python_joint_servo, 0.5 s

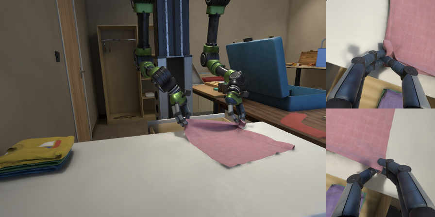R joints 0 -22 108 38 -75 49, 412 -155 864, 54 0 -84, 33 -92 22, 0, tips 0 -6 145, 12 2 146, -12 2 146. L joints -4 -21 99 55 -49 69, 429 125 834, 50 -4 -87, 19 -97 15, 0, tips 0 11 144, 12 1 146, -12 0 145. Torso joints 748. Base. Camera 1226 -517 1149, -92 30 -24, 32 95 -4
right.servo_j([-0.003, -0.382, 1.882, 0.655, -1.309, 0.862])
right.gripper.move(0.000)
right.move_thumb(0.000, -0.006, 0.145)
right.move_index(0.012, 0.002, 0.146)
right.move_middle(-0.012, 0.002, 0.146)
left.servo_j([-0.076, -0.371, 1.725, 0.958, -0.854, 1.213])
left.gripper.move(0.000)
left.move_thumb(0.000, 0.011, 0.144)
left.move_index(0.012, 0.001, 0.146)
left.move_middle(-0.012, 0.000, 0.145)
torso.move(0.748)
base.move(0.000, 0.000, 0.000)

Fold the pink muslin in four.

right.servo_j([0.001, -0.385, 1.887, 0.656, -1.312, 0.863])
right.move_thumb(0.000, 0.017, 0.131)
right.move_index(0.012, -0.015, 0.136)
right.move_middle(-0.012, -0.018, 0.135)
left.servo_j([-0.080, -0.371, 1.724, 0.953, -0.851, 1.217])
left.move_thumb(0.000, 0.000, 0.138)
left.move_index(0.012, 0.005, 0.141)
left.move_middle(-0.012, 0.002, 0.141)
